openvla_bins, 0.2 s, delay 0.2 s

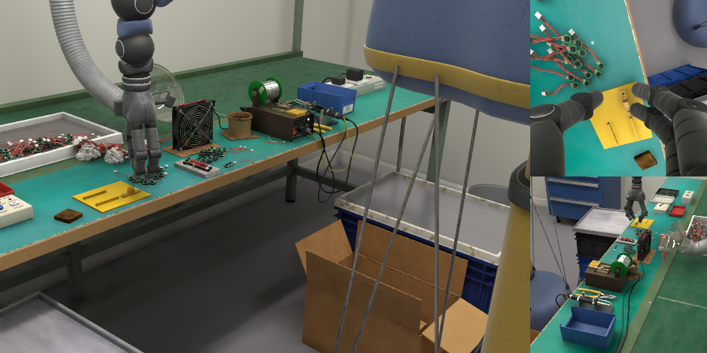R -277 -23 1388, -4 92 38, 46 36 -81, 36, tips 0 -32 177, 15 27 178, -15 27 178. Camera 574, 4 -93 -37

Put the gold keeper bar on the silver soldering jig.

122 133 123 129 104 118 50 128 131 127 128 128 128 128 127 128
